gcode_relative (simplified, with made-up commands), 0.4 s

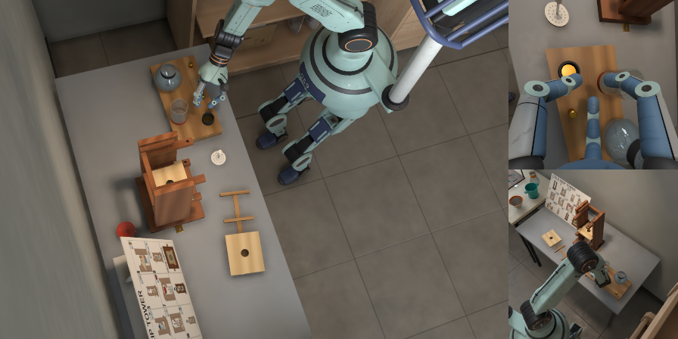R 429 -101 129, 49 34 -80, 69 -72 11, 33, tips 0 -25 147, 21 12 147, -21 12 147. Base. Camera 938 578 1945, -28 -21 -94, -85 51 14

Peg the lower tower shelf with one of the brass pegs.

G91 G1 X-47.8 Y-49.5 Z-17.8 A-2.8 B-11.5 C5.4 S33.2
